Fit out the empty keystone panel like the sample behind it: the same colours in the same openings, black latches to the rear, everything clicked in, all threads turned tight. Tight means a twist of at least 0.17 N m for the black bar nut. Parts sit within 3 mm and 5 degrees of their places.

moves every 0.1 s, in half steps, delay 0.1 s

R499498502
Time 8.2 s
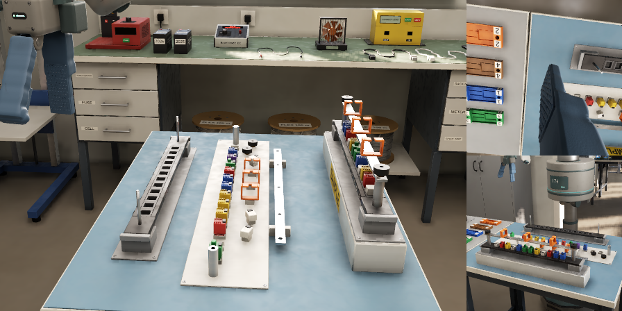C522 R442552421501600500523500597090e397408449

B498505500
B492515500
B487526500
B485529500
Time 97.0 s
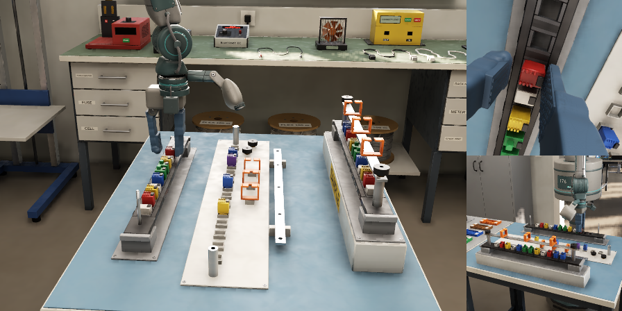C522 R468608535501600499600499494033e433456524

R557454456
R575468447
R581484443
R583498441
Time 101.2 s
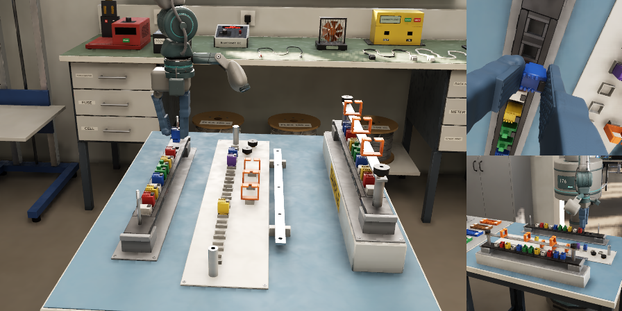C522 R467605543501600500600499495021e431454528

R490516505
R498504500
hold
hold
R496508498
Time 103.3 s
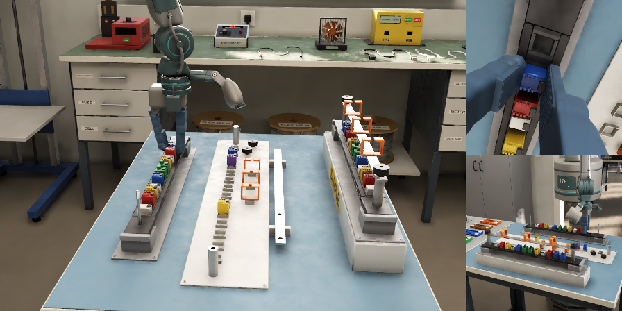C522 R466614544500600500600500495021e433461530

hold
R498494498500500498512
R498496498
hold
hold
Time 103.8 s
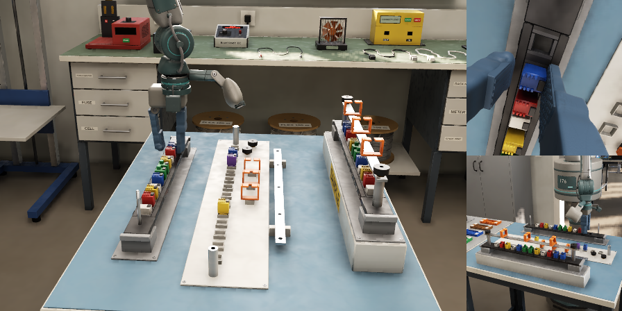C522 R466614544501600500600499495033e433461530

hold
hold
hold
R502478502
R512460503
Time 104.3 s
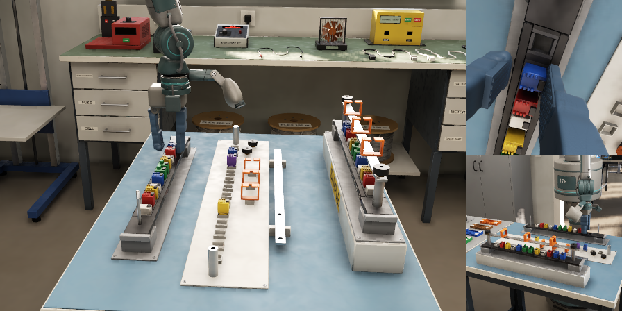C522 R467613544501600500600499495033e432460530

R539448510
R563454515
R581466520500502500500
R587484522
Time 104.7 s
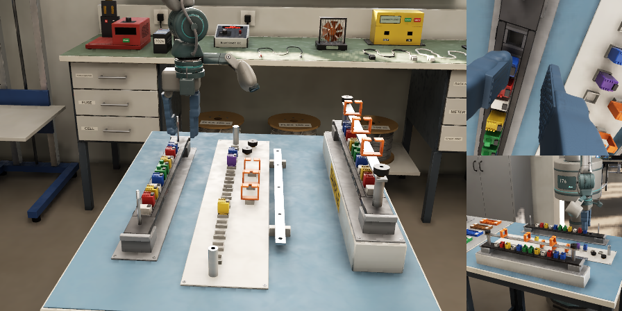C522 R481603548501600500600499494033e432458528

R589496523
R587506521
R575520518
R557532513
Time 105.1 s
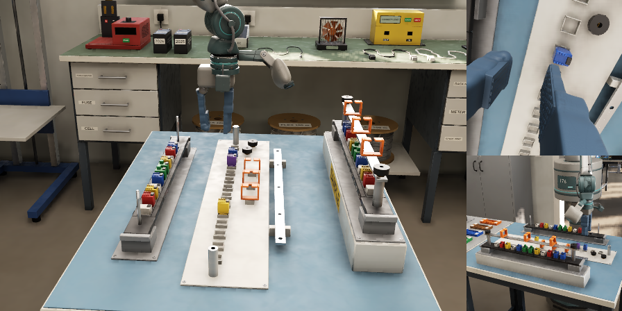C522 R497605552500600500600500494033e436471528

R532536508
R514532503
R502518500
R498504498
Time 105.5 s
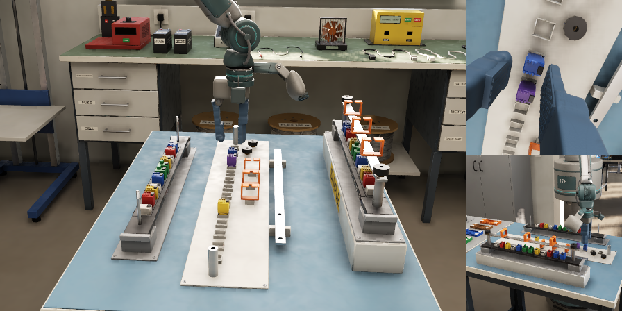C522 R502612553500600500600500494033e437482529

hold
hold
R496514496
R496532496
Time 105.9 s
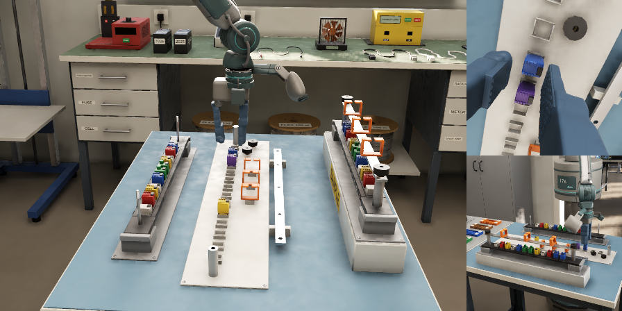C522 R502613553501600500600499494033e437483529

R494540496
R494530498
R494516498
hold
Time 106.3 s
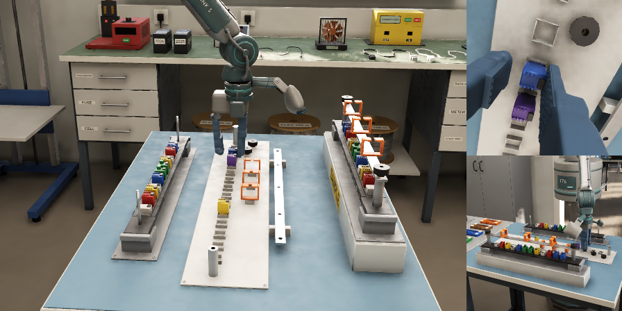C522 R502621553501600500600499494033e437489529

hold
R498496498500500500467
hold
hold
hold
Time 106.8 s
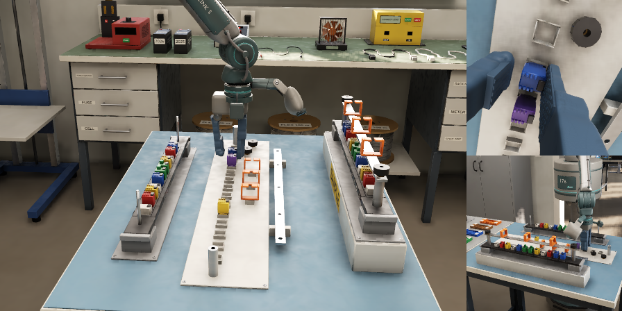C522 R502621553501600500600499494021e437489529

hold
hold
R496474498
R492452498
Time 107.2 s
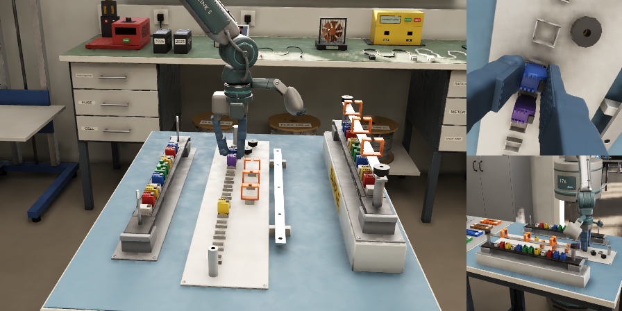C522 R502619553501600500600499494021e437487529

R478432497
R456426497
R434436496
R414458496
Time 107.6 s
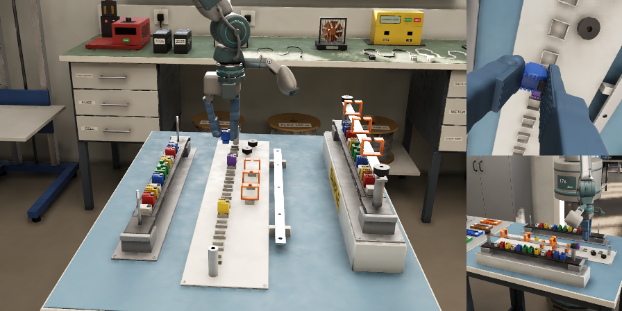C522 R494605552502600500600498494021e435468529

R404480496
R404492496
R409504494
R424510495
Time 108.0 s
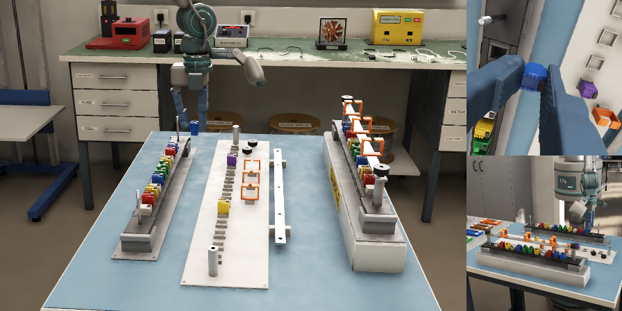C522 R474604552502600500600498494021e430456532

R448518495
R470522498
R486514499
R494504498
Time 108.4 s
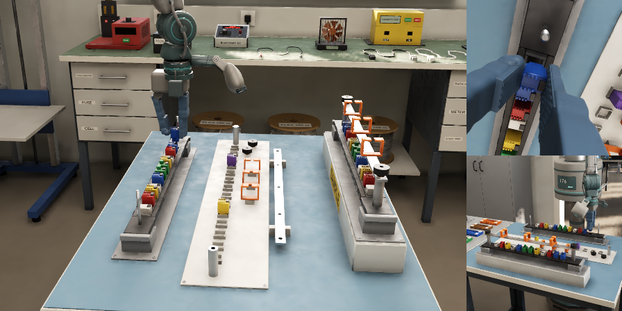C522 R467608551501600500600499494021e430457534

hold
hold
R498508498
R498520498
R498526498
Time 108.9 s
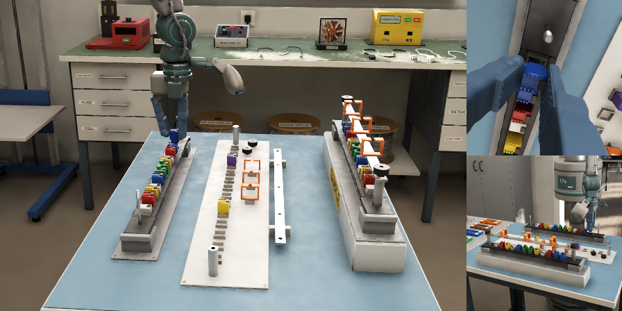C522 R467610551501600500600499494021e430459534

R498522498
R496520498
R496518498
R498518498
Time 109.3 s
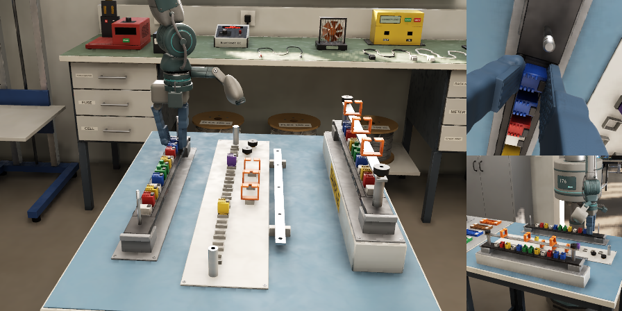C522 R467614551501600500600499494021e431463534

R498524498
hold
hold
R498514498
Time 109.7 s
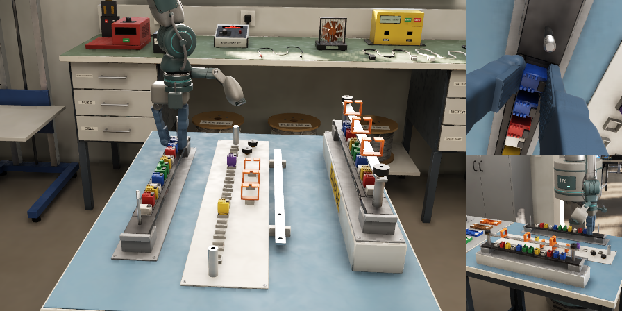C522 R467614551500600500600500494021e431464534

R498504498
R498498498
R498492498
hold
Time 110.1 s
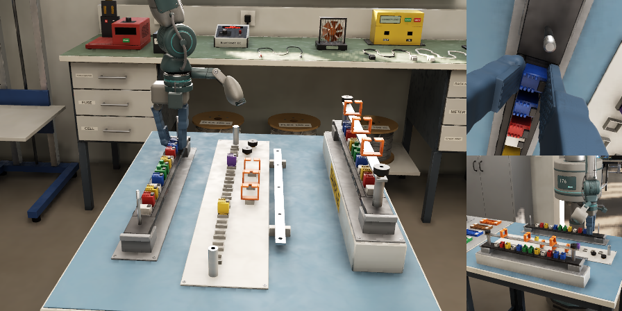C522 R467614551500600500600500494021e431463534

hold
R498494498500500498512
R498496498
hold
hold
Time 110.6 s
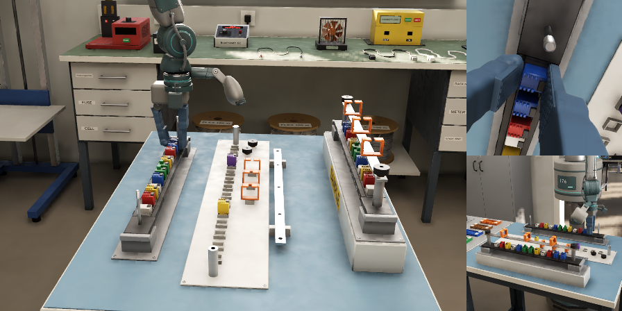C522 R467614551501600500600499494033e431462534

hold
hold
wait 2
R498472500
R500444502
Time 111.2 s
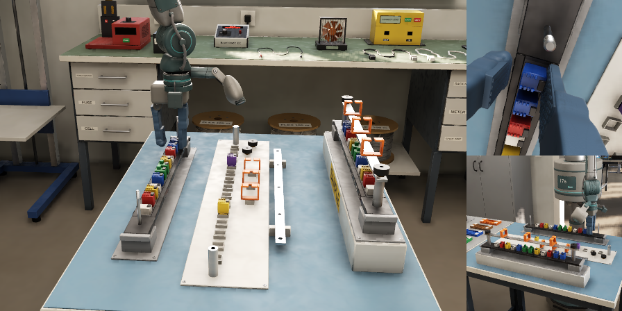C522 R467614551501600500600499494033e431461534

R515420515
R534418532500500500495
R559432550
R574456564
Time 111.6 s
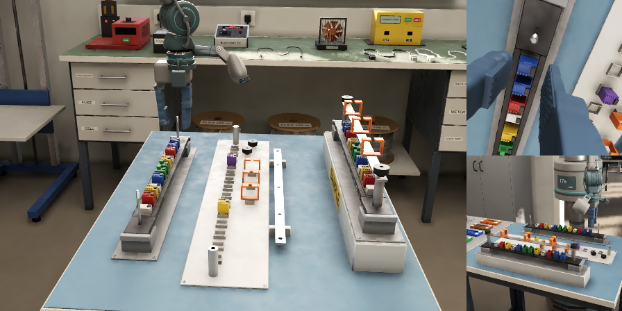C522 R472598556501600500600499494033e427452535

R582478569
R582492571
R580504572
R578518568
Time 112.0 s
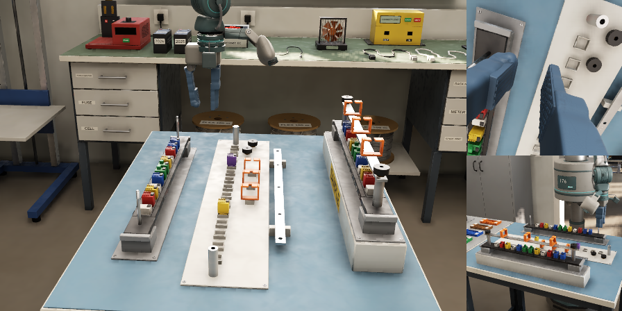C522 R490594571500600500600500494028e429466540

R565538556
R548556543
R527556525
R508546508
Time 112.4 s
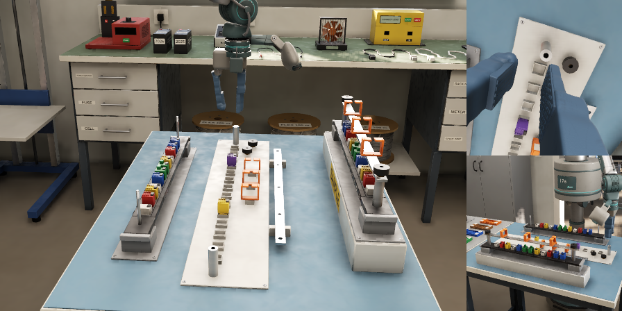C522 R502603583500600499600500494028e431492543

R500524500
hold
R498498498
hold
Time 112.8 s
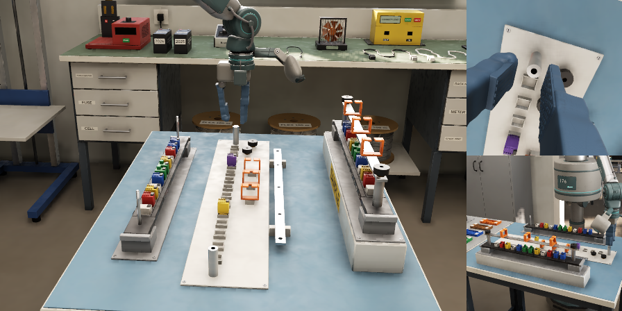C522 R503608584501600500600499494028e431496543

R496502496
R496520496
R494540494
R494542494
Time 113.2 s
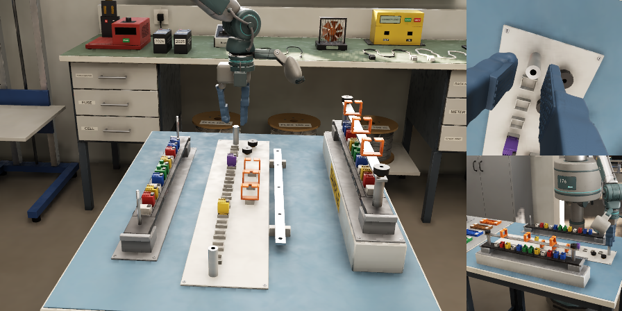C522 R503612583501600500600499494028e430501542

R494528496
R494516498
R492506498
hold
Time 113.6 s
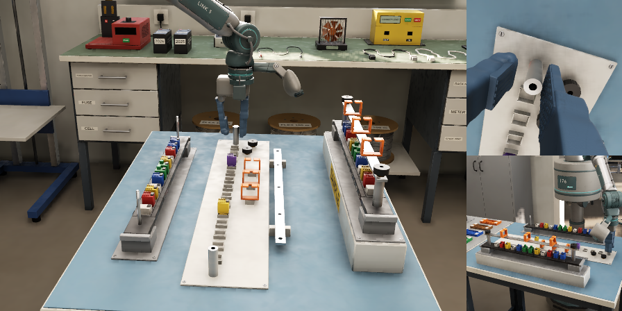C522 R503618583501600500600499494028e429507542

hold
hold
R496498496500500500472
hold
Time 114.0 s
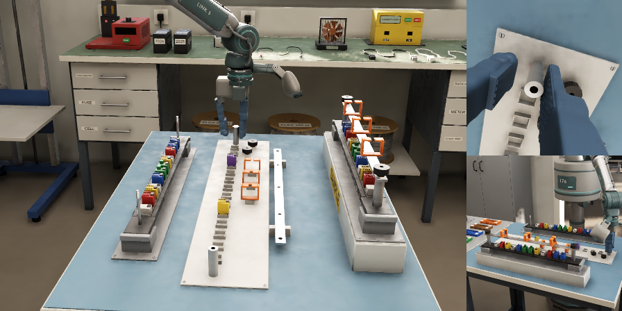C522 R503618583501600500600499494028e429507542

hold
hold
hold
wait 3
R496468498
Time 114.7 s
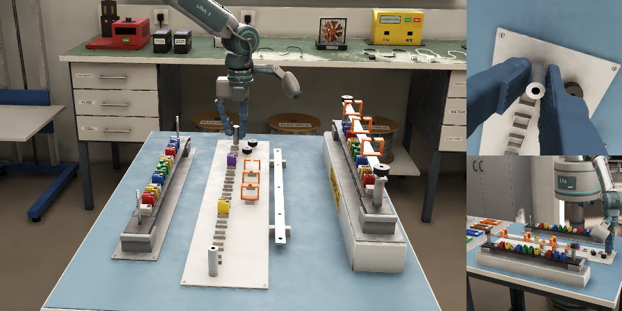C522 R503619583501600500600499494015e429508542

R494440496
R490412495
R481402489
R467396482
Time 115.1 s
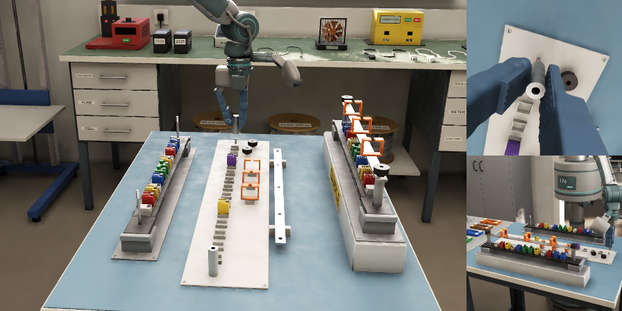C522 R502606583502600500600498494015e431486543

R450404473
R433422462
R419444455
R409468450
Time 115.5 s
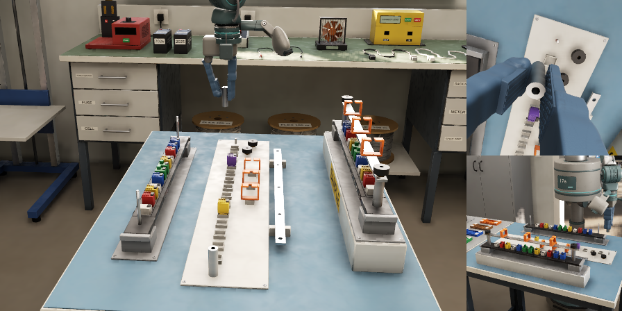C522 R491588576502600500600498494015e427458540

R404488446
R408502448
R421510455
R444518468
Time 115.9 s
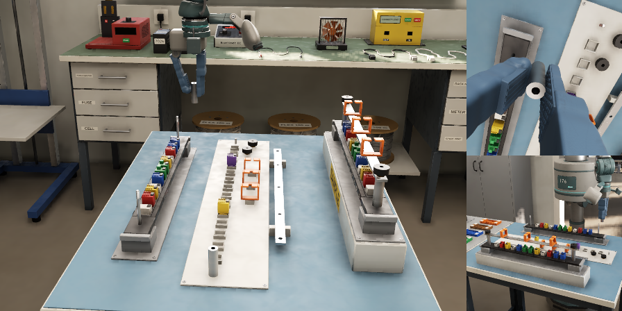C522 R472587566502600500600498494015e422445538

R465522480
R483516491
hold
R496498498
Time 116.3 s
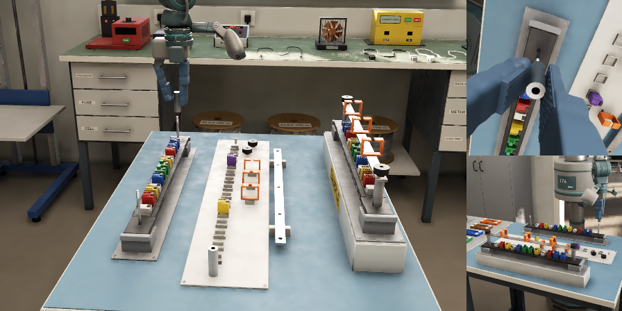C522 R467591563501600500600499494015e422445538

hold
hold
hold
R498502498
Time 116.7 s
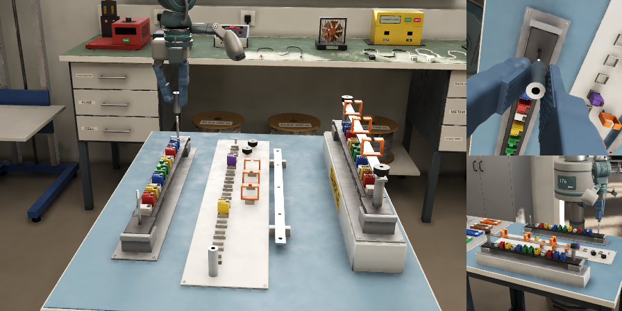C522 R466591563501600500600499494015e422445538

R498508498
R496512498
R498512498
R498510498
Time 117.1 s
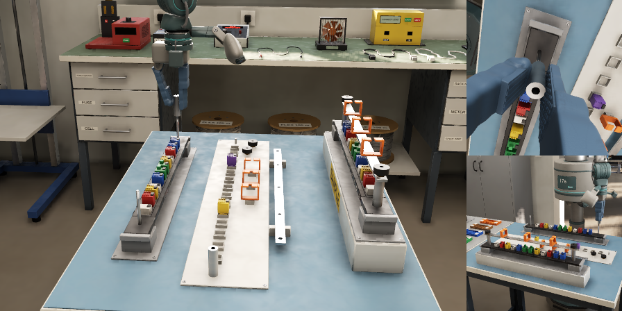C522 R466594562501600500600499494015e423447538

R498508498
hold
hold
hold
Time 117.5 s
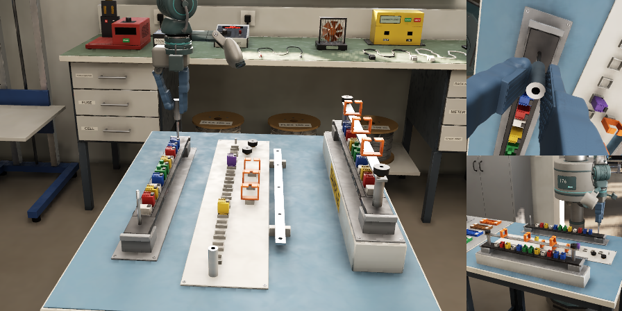C522 R466595562501600500600499494015e424448539

R498520500
R498542498
R498554498
R498550498
